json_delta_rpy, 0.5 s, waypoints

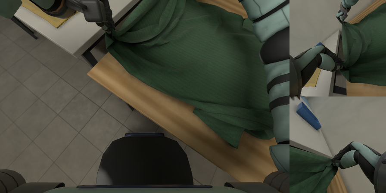R 839 -128 110, 53 3 -85, 82 24 52, 0, tips 9 32 104, 17 37 104, 4 43 106. L 521 89 111, 14 -10 -98, -98 15 -16, 0, tips 11 -33 105, 18 -41 105, 4 -41 105. Base. Head 0 48. Camera 280 0 296, 30 0 -96, 0 -100 0

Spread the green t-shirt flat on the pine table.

{"right": {"position": {"x": -0.7, "y": 0.1, "z": 0.4}, "thumb": {"thumb_x": 8.7, "thumb_y": 36.1, "thumb_z": -21.1}, "index": {"index_x": -2.8, "index_y": -20.5, "index_z": -12.8}, "middle": {"middle_x": 0.5, "middle_y": -13.4, "middle_z": -8.1}}, "left": {"position": {"x": -0.4, "y": 0.2, "z": -0.7}, "thumb": {"thumb_x": 6.6, "thumb_y": -35.7, "thumb_z": -20.8}, "index": {"index_x": -3.8, "index_y": 24.7, "index_z": -13.9}, "middle": {"middle_x": 0.8, "middle_y": 12.3, "middle_z": -7.3}}, "base": {"forward": 0.0, "left": 0.1, "turn_left": 0.0}}
